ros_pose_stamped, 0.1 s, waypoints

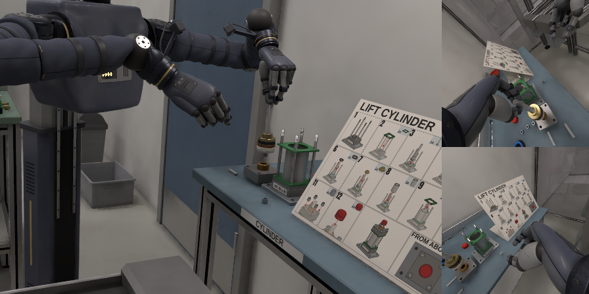R 495 -64 205, 12 69 -71, 99 -17 0, 12, tips 15 28 125, 15 66 126, 6 43 74, -10 40 66, -21 39 59. L 484 193 222, 8 -4 -100, -86 50 -9, 7, tips 15 -34 124, 24 -56 125, 6 -57 125, -10 -42 56, -22 -42 51. Base. Camera 1055 -956 427, -51 82 -26, 84 54 9
right_pose: {position: {x: 0.4951, y: -0.0637, z: 0.2049}, orientation: {x: -0.706, y: -0.597, z: -0.293, w: 0.244}}
right_gripper: {position: 0.0118}
right_thumb: {thumb_x: 0.0153, thumb_y: 0.0280, thumb_z: 0.1246}
right_index: {index_x: 0.0154, index_y: 0.0662, index_z: 0.1260}
right_middle: {middle_x: 0.0061, middle_y: 0.0435, middle_z: 0.0741}
right_ring: {ring_x: -0.0100, ring_y: 0.0405, ring_z: 0.0660}
right_little: {little_x: -0.0210, little_y: 0.0395, little_z: 0.0594}
left_pose: {position: {x: 0.4844, y: 0.1928, z: 0.2218}, orientation: {x: -0.500, y: 0.865, z: -0.038, w: 0.021}}
left_gripper: {position: 0.0071}
left_thumb: {thumb_x: 0.0150, thumb_y: -0.0342, thumb_z: 0.1239}
left_index: {index_x: 0.0239, index_y: -0.0560, index_z: 0.1251}
left_middle: {middle_x: 0.0057, middle_y: -0.0566, middle_z: 0.1254}
left_ring: {ring_x: -0.0100, ring_y: -0.0421, ring_z: 0.0561}
left_little: {little_x: -0.0218, little_y: -0.0416, little_z: 0.0510}
base: {forward: 0.0000, left: 0.0000, turn_left: 0.000}

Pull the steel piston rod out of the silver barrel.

right_pose: {position: {x: 0.4949, y: -0.0639, z: 0.2045}, orientation: {x: -0.705, y: -0.600, z: -0.290, w: 0.244}}
right_gripper: {position: 0.0123}
right_thumb: {thumb_x: 0.0154, thumb_y: 0.0276, thumb_z: 0.1246}
right_index: {index_x: 0.0150, index_y: 0.0668, index_z: 0.1259}
right_middle: {middle_x: 0.0061, middle_y: 0.0436, middle_z: 0.0734}
right_ring: {ring_x: -0.0101, ring_y: 0.0405, ring_z: 0.0652}
right_little: {little_x: -0.0207, little_y: 0.0394, little_z: 0.0594}
left_pose: {position: {x: 0.4842, y: 0.1929, z: 0.2130}, orientation: {x: -0.501, y: 0.865, z: -0.038, w: 0.020}}
left_gripper: {position: 0.0000}
left_thumb: {thumb_x: 0.0153, thumb_y: -0.0442, thumb_z: 0.1208}
left_index: {index_x: 0.0227, index_y: -0.0516, index_z: 0.1236}
left_middle: {middle_x: 0.0060, middle_y: -0.0524, middle_z: 0.1233}
left_ring: {ring_x: -0.0096, ring_y: -0.0409, ring_z: 0.0572}
left_little: {little_x: -0.0213, little_y: -0.0412, little_z: 0.0513}
